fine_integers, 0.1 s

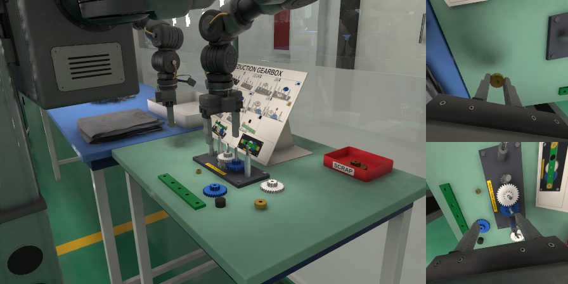R 404 -77 921, 1 0 -100, 100 -7 1, 77. L 421 234 893, 0 0 -100, -49 -87 0, 28. Base. Camera -143 -775 1220, 56 76 -33, 80 -60 -5
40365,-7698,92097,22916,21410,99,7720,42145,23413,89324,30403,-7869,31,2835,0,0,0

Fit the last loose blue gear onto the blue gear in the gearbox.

36599,-10527,90547,23055,21367,2,7720,42153,23407,89362,30411,-7872,35,0,20,0,3
